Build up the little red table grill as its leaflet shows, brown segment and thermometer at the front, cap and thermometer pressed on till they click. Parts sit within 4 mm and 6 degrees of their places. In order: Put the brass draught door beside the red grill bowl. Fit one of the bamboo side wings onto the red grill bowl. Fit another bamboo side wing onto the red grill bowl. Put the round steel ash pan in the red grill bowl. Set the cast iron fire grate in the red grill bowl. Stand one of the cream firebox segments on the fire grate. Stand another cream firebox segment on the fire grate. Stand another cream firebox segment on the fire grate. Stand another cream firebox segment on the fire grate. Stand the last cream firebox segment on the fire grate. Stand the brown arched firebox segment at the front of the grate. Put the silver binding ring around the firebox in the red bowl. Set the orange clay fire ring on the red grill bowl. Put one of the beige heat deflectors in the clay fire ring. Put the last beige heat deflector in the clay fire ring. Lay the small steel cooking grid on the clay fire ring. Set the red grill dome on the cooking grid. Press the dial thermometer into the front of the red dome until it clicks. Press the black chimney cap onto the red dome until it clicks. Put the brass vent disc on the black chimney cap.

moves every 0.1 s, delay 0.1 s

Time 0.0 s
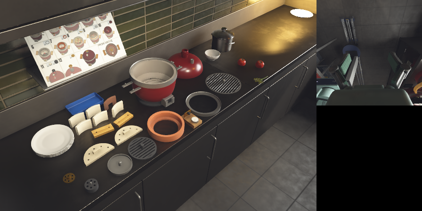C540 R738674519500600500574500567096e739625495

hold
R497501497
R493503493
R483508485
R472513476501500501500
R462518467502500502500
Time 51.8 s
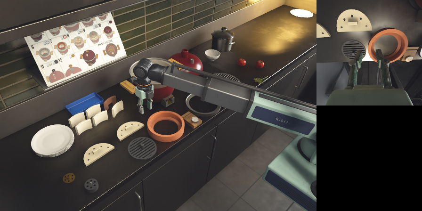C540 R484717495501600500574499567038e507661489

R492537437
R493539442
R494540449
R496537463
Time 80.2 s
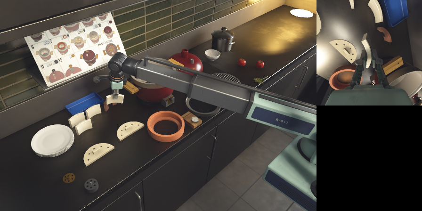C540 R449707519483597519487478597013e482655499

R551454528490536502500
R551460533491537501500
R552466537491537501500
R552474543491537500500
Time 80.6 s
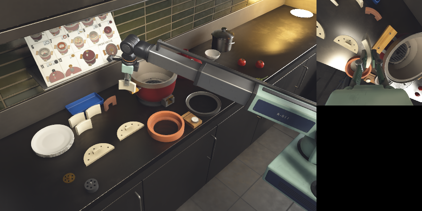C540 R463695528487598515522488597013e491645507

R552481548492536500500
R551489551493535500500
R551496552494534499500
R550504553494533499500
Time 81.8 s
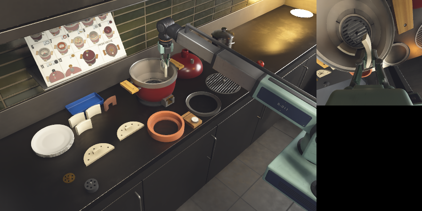C540 R510702575501600501596499528013e526648556

R511538510499507499500
R504535504
R501532501500501500500
R500524500
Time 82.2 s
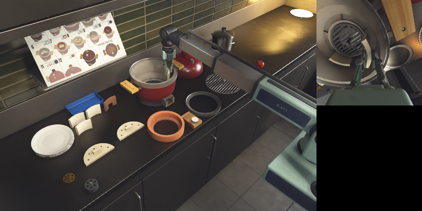C540 R514715579503600500598498519013e530661561

R500515500
R500508500
hold
hold
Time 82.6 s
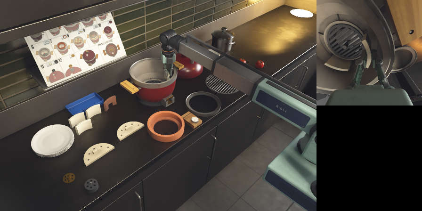C540 R514720579503600500598497519013e530664561

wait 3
R501501499
R501503499
R500505499
R500506500
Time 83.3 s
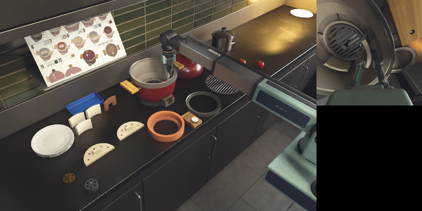C540 R514720578503600500598497519013e530665561

R500506500
R500506500
R500506500
R500507500
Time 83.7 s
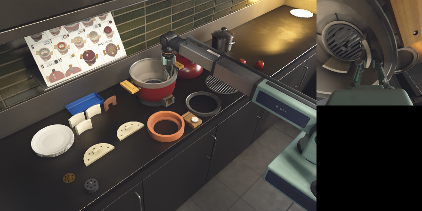C540 R514722578503600500598497519013e530667561

R500507500
R500507500
R500506499
R500506499
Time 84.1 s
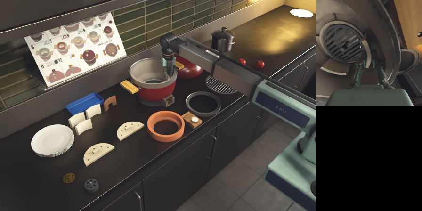C540 R514725578503600500598497519013e530669561

R500506500
R500506500
R500507500
R500506500
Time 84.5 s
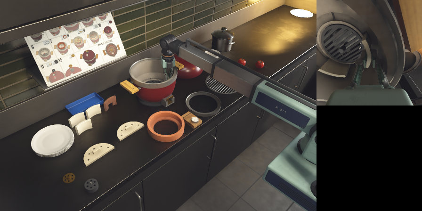C540 R514727578503600500598497519013e530671561

R500506500
R500505500
R500499500
hold
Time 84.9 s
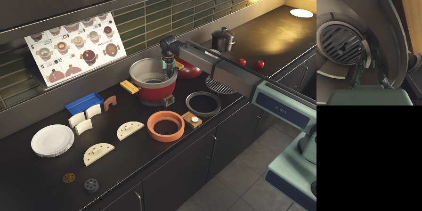C540 R514728578502600500598498519013e530672561

hold
hold
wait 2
R500500500500500500510
R500500500500500500507
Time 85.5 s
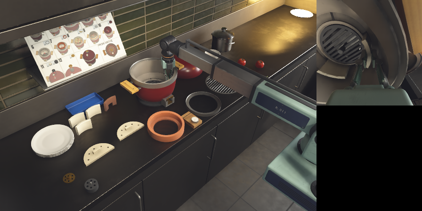C540 R514728578503600500598497519013e530672561

hold
hold
R500496500
R500490500
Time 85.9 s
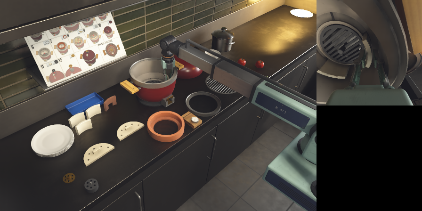C540 R514728578503600500598497519020e530672561

R499479500
R498467500
R496461498
R494462495500501500500
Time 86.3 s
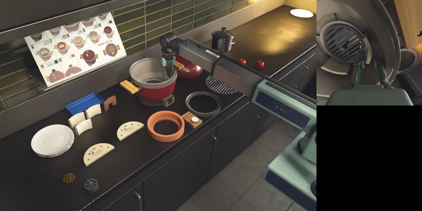C540 R513720578502600500598498519020e530664561

R486465488501504501500
R476469477502507502500
R465472466503511503500
R458476457504513504500
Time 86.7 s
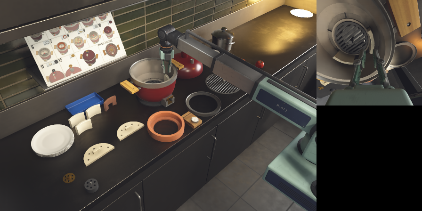C540 R510710575502600501599498516020e527656557

R452480452504515505500
R450483450504516505500
R448487450503516505500
R447491450503516506500
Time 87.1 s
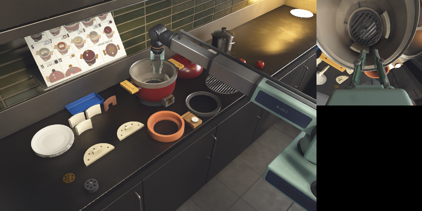C540 R495703560498600506600502500020e516650542

R446494450503516506510
R445498451503516506500
R444502452503516506500
R443507454502516506500
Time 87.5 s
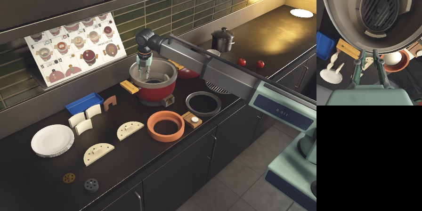C540 R476701542492599511598510480023e500649522

R442512455502515506500
R442516456502515507500
R442519458502515507500
R443522460502515507500
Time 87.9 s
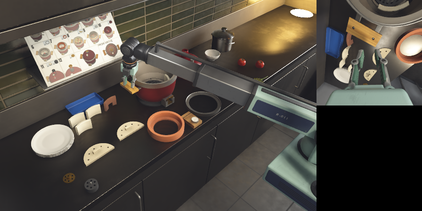C540 R460704529489598515593516466030e488651511

R443524461501515507500
R442526461501514507500
R442526462501514507500
R443526462501514507500
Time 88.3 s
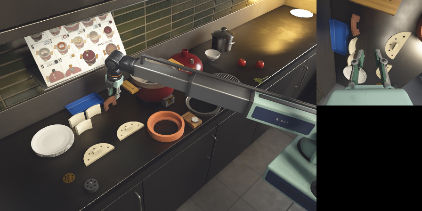C540 R441711517484597519584523451030e473659498

R443528462501514507500
R443528462501514508500
R445529464501513508500
R449530468501512507500
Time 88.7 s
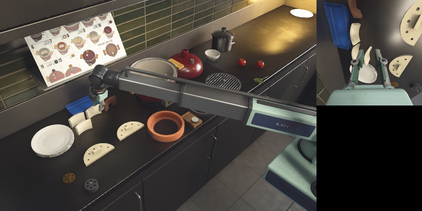C540 R422720504480595523573530439030e458667485

R458529476501510506500
R470527486
R482522494500504502500
R490514499
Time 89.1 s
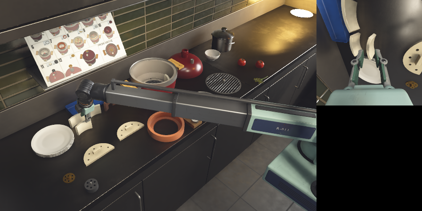C540 R407731495477594527563535431030e444678475

R496508500
hold
hold
hold
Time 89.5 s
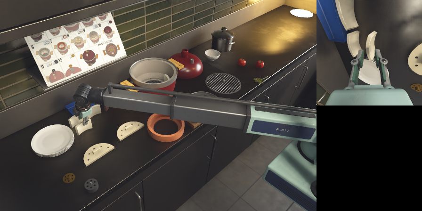C540 R406733495477594527562535430030e443680475

R499504501
R498508502500499501500
R496515503
R494519505
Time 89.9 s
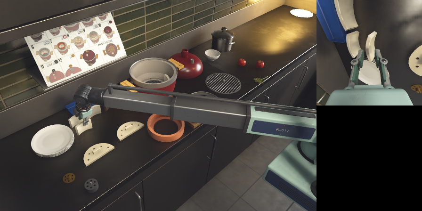C540 R405735496476593526562536430030e443681475

R494519505501499500500
R495515504
R498510502
R499505501500500500500
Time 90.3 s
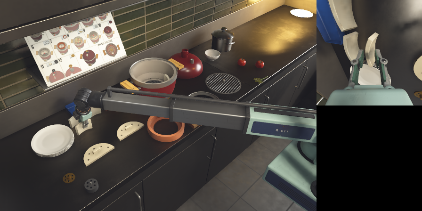C540 R403740497476593527563536431030e442686476

hold
R500500500500500500470
R500500500
hold
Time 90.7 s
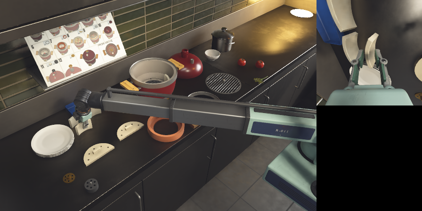C540 R403741497476593527563536431030e442687477

hold
hold
hold
hold
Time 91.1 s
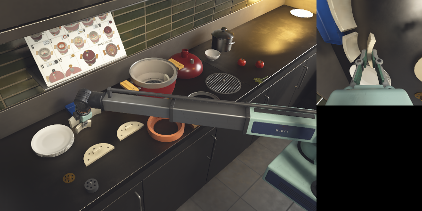C540 R403741497476593527563536431013e442687477

R500499500
R501497499
R502494498
R502491497
R502491497
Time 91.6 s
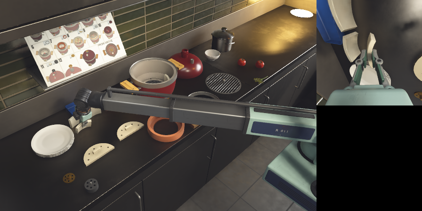C540 R404740497476593527563536431013e442686476

R501493498
R501495499
hold
hold
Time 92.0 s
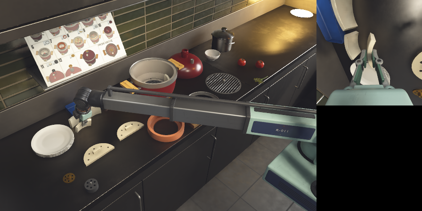C540 R404738496476593527563536431013e442684476

hold
hold
R503493498
R508486498500499500500
R519475501500497499500
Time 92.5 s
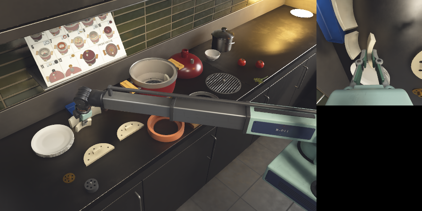C540 R405736496476593527563536431013e443683475

R530466506499494497500
R540460514499492496500
R547458521499489494500
R550458528499488494500
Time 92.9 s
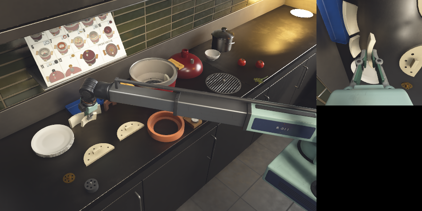C540 R414726498477594525568534435013e450675478

R552460531499486493500
R552460532499486493500
R552461533499485493500
R552462534499485494500
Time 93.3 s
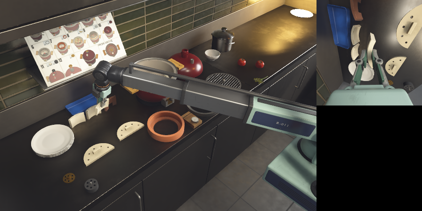C540 R431713508480596520580528446013e464662488

R552463535499485494500
R552465537499485494500
R551466538499485494500
R551469541499485494500
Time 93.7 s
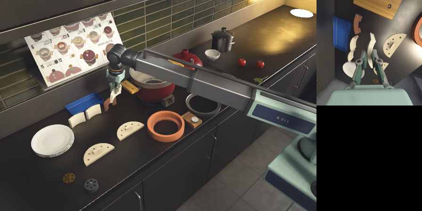C540 R447701520484597516589522460013e478651500

R551472544499485495500
R550476547499484495500
R548480550498484495500
R545485554498483495500
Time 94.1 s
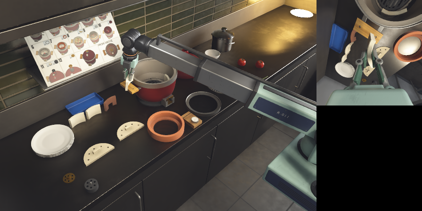C540 R464693534487598512596516477013e492642514

R542490557498483494500
R535498559497482494500
R525508558497481494500
R509521553496481494500
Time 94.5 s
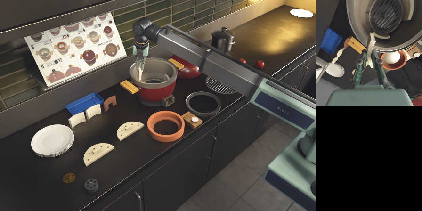C540 R478690555492599506600509498013e503639538

R493532546496481495500
R482542535496483495500
R477548524496487496500
R482547514498492498500
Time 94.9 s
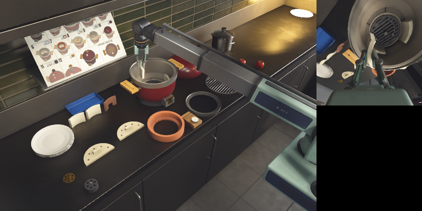C540 R474702568497600500598503517013e496649553

R490544506499496499500
R496539502
R499533500
R500524500
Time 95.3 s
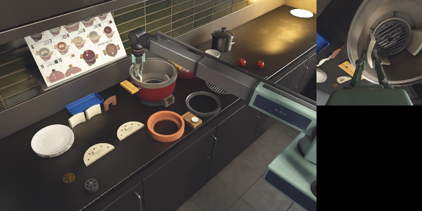C540 R471715569498600499598503521013e493659555

R500515500
R500507500
hold
hold
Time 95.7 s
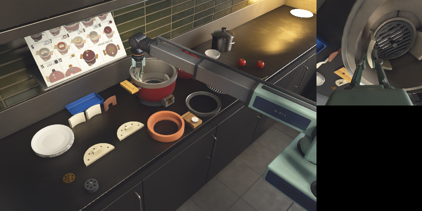C540 R471720569497600499598503521013e493665555

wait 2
R500500500
R500501500500499500500
R500503500
R500504500
R500506500
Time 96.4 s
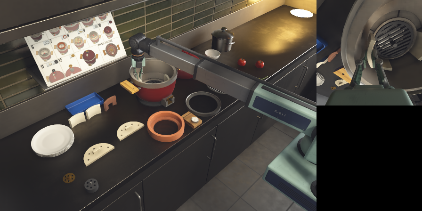C540 R471721569498600499598503522013e492666555

R500506500
R500506500
R500506500
R500506500
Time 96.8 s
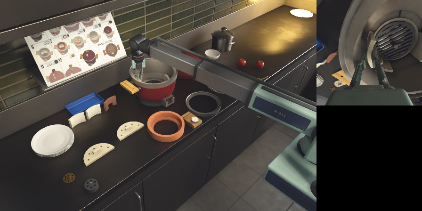C540 R471723569498600499598503522013e492667555

R500507500
R500506500
R500506500
R500506500
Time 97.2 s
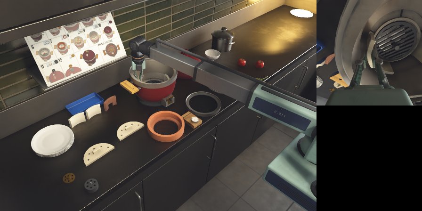C540 R471725569498600499598503522013e492669555

R500506500
R500506500
R500506500
R501506500
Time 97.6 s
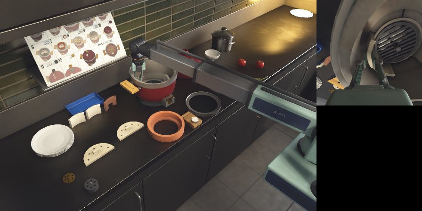C540 R471727569497600499598503522013e492671555

R501507500
hold
R500499500
hold
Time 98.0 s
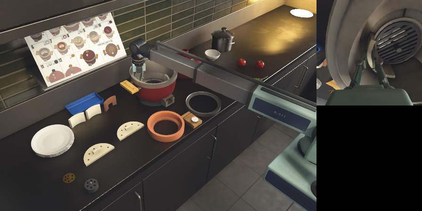C540 R471728569497600499598503522013e493672555

hold
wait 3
R500500500500500500510
R500500500500500499507
hold
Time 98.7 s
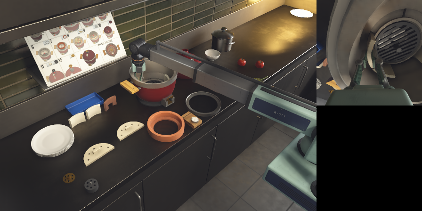C540 R471728569498600499598503522013e492672555

hold
hold
hold
R500498500
R501491500
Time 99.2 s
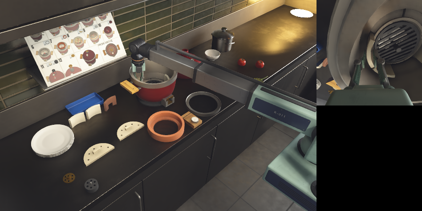C540 R471728569498600499598502522020e492672555

R502481500
R503469500
R503461500500499501500
R505461498500498501500
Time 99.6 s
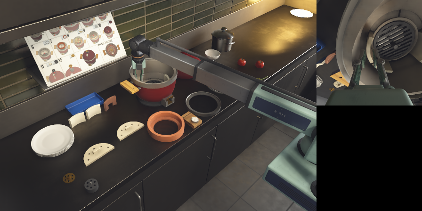C540 R472721569498600499598502522020e492668555

R509464494501494501500
R516467486503488502500
R522470476506479503500
R524472465509470504500
